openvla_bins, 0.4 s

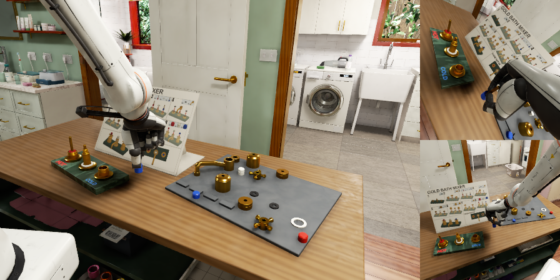R -211 71 826, -1 91 41, -5 -41 91, 0, tips 24 51 154, 26 76 157, 9 64 89, -14 61 80, -31 59 72. Base. Camera 464, 2 -93 -36

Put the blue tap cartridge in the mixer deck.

61 117 149 128 111 121 0 128 128 128 128 128 128 128 128 128 128 128 128 128 128 128 128 128 128
